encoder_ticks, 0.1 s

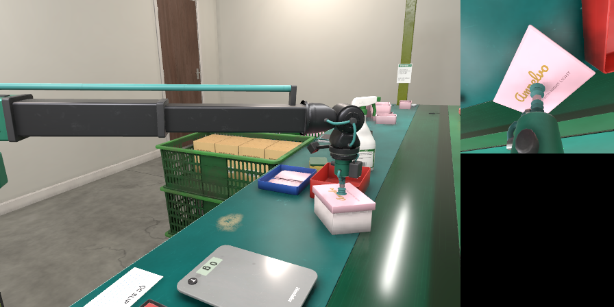R joints -34 87 299 299 0 -87 41, 938 602 73, -1 -1 -100, 12 99 -1, 0. Torso joints 575. Camera 1119 -194 407, -52 81 -27, 85 52 -4
1659,3037,299,299,2044,1052,2516,0,575

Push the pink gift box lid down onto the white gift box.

1659,3031,299,299,2044,1058,2516,0,575
